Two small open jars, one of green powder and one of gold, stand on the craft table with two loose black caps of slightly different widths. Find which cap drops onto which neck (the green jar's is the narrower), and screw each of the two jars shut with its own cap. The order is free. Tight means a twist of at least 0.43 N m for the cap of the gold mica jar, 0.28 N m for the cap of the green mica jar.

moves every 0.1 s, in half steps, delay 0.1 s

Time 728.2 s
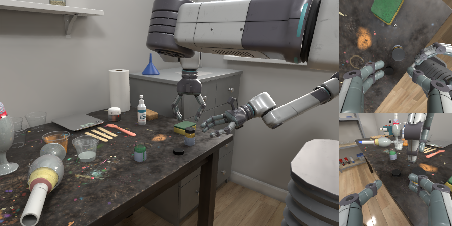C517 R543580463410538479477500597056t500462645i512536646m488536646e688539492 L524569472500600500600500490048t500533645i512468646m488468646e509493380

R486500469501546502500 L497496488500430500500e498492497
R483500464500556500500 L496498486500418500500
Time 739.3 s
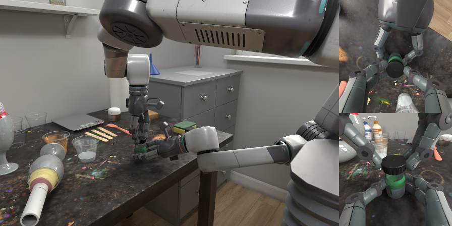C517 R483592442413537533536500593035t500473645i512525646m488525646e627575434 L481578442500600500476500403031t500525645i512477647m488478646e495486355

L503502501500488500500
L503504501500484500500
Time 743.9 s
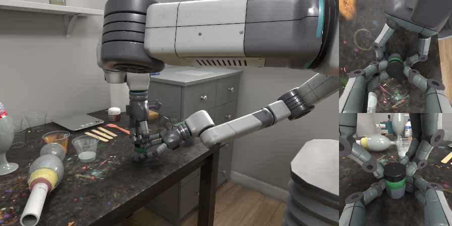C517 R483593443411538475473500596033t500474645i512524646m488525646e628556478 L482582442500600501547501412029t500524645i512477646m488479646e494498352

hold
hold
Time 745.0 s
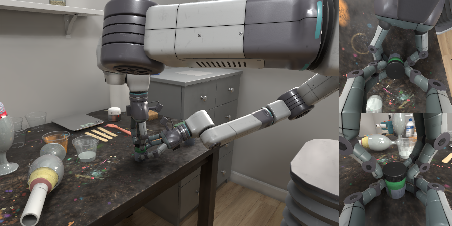C517 R483593443411538474472500596041t500470645i512528647m488528646e627556478 L482583442500600500539500408037t500528645i512473647m488475646e494498352

Lt500502501m500496501
Rm500501500
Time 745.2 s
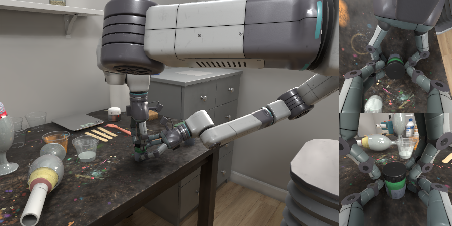C517 R483593443411538474472500596053t500465645i512534647m488535647e627555478 L482583442500600500538500408048t500533645i512469647m488469646e494498352

Lt500499500
Lm500501500
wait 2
L502496499
hold
R511496503 L502488499
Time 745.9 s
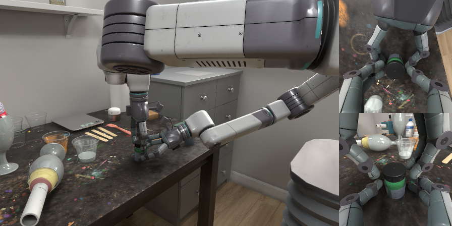C517 R483593443411538474472500596055t500463645i512535647m488536647e627555478 L482583442500600500538500408048t500533646i512468647m488468647e494498352

R524494504t500497500i500503500m500503500 L502480499t500502500i500498500m500498500
R544486511t500493500i500508500m500507500 L502462499t500508500i500492500m500492500
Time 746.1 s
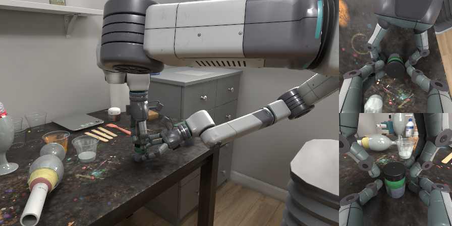C517 R484592443411538474472500596055t500463645i512535647m488536647e628555478 L482582442500600500538500408048t500533646i512468647m488468647e494498352

R559476516i500507500m500507500 L504448495t500511500i500489500m500489500
R568456520e556478546 L505434485
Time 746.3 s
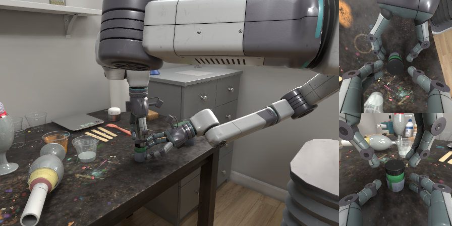C517 R489591444411538475472500596063t500459646i512540647m488540647e632556480 L482578442500600500538500408056t500537646i512464647m488464647e494497352

R570438519e558464554 L507428470
R561422517e549456554 L507432446
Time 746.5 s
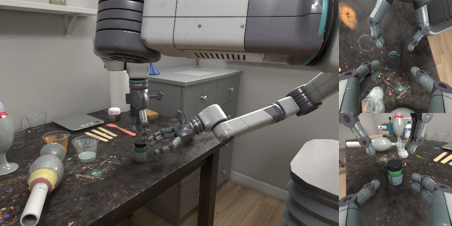C517 R498584447411538475472500596069t500457645i512542647m488542647e642552487 L482569439500600500538500408069t500543646i512458647m488458647e492492347

R555416514e542450550 L509436427
R540430508 L511444418
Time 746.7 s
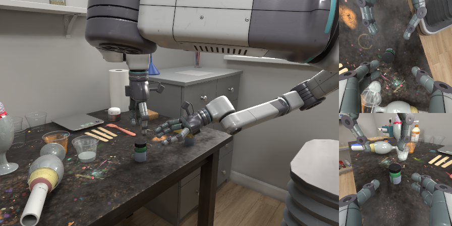C517 R504576449411538475473500596069t500457645i512543647m488543647e647547493 L483563432500600500538500408070t500544646i512457647m488457647e491488339

R526450505 L510448424
R514476503 L509462441
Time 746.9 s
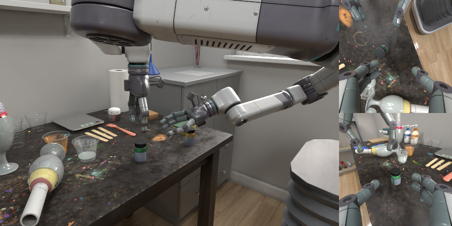C517 R506570449411538475472500596069t500456645i512543647m488543647e649544495 L484557424500600501538501408070t500544646i512457647m488457647e490486330

L506474464e501484471
L504486484e501490490
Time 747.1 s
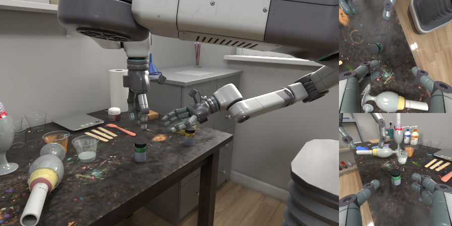C517 R507570450411538474472500596069t500456645i512543647m488543647e650543496 L485555420500600501538500408070t500544646i512457647m488457647e490484326

hold
hold
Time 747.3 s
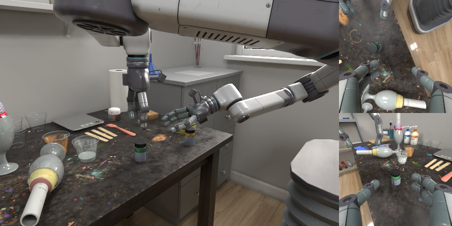C517 R507570450411538474472500596069t500456645i512543647m488543647e649543496 L485555419500600500538500408070t500544646i512457647m488457647e490484325

hold
L503496498
hold
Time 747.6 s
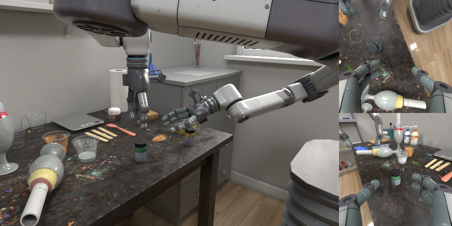C517 R507570450411538474472500596069t500456645i512543647m488543647e649543496 L485554419500600500538500408070t500544646i512457647m488457647e490484325

hold
R502498496
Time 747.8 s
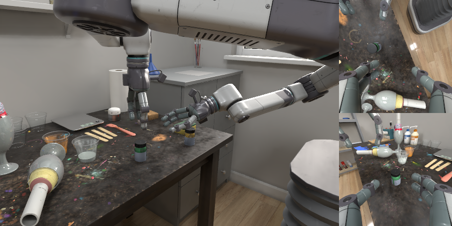C517 R507570450411538474472500596069t500456645i512543647m488543647e649543496 L485554419500600500538500408070t500544646i512457647m488457647e490484325

hold
hold
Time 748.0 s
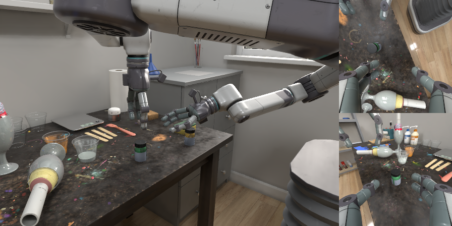C517 R507570449411538474472500596069t500456645i512543647m488543647e649544496 L485554419500600500538500408070t500544646i512457647m488457647e490484325

hold
hold
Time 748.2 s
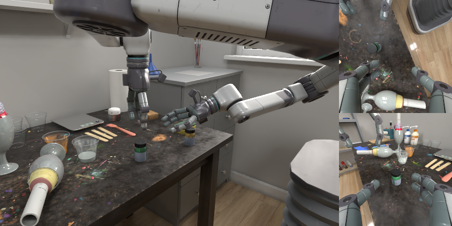C517 R507570449411538474472500596069t500456645i512543647m488543647e649544496 L485554419500600500538500408070t500544646i512457647m488457647e490484325

hold
hold
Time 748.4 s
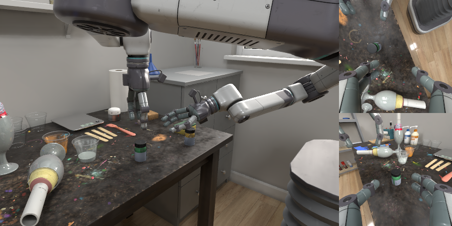C517 R507570449411538474472500596069t500456645i512543647m488543647e649544496 L485554419500600500538500408070t500544646i512457647m488457647e490484325

hold
hold
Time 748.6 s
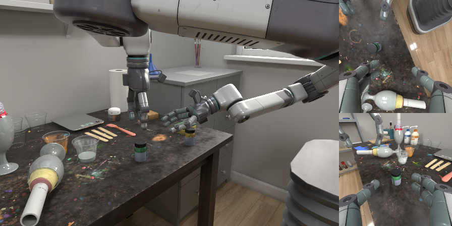C517 R507570449411538474472500596069t500456645i512543647m488543647e649544496 L485554419500600500538500408070t500544646i512457647m488457647e490484325

hold
hold
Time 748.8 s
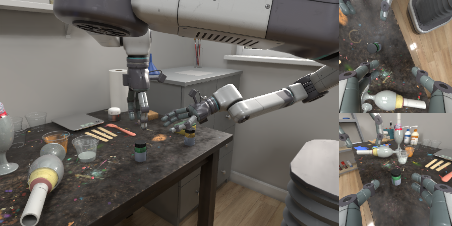C517 R507570449411538474472500596069t500456645i512543647m488543647e649544496 L485554419500600500538500408070t500544646i512457647m488457647e490484325

done
